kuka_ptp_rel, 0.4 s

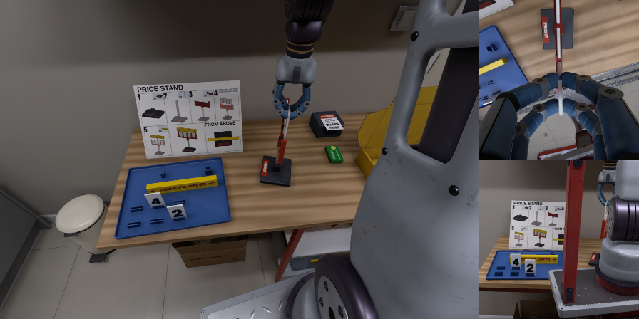R joints 13 15 114 -1 51 105, 660 -105 1155, -1 -1 -100, -46 -89 1, 0, tips 18 -6 145, 18 8 146, -18 9 145, -18 -6 145. Torso joints 534. Base. Head -17 47. Camera 213 167 1505, 65 -19 -73, -29 -96 0

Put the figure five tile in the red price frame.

PTP_REL {A1 -0.04, A2 0.61, A3 0.90, A4 -0.02, A5 -1.50, A6 0.07}
SET_thumb({thumb_x 0.0, thumb_y -0.6, thumb_z 1.8})
